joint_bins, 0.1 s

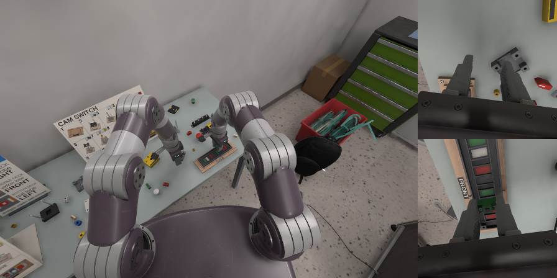R joints -9 59 22 70 0 29 69, 517 -116 75, 0 0 -100, 86 51 0, 27. L joints -12 54 20 87 1 18 -56, 466 101 82, 1 -1 -100, 92 38 1, 44. Torso joints 886. Base. Camera 16 -8 890, 56 -7 -82, -12 -99 0

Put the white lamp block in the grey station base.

128 128 128 128 130 128 126 1 139 123 131 134 128 123 115 120 128 128 128 128
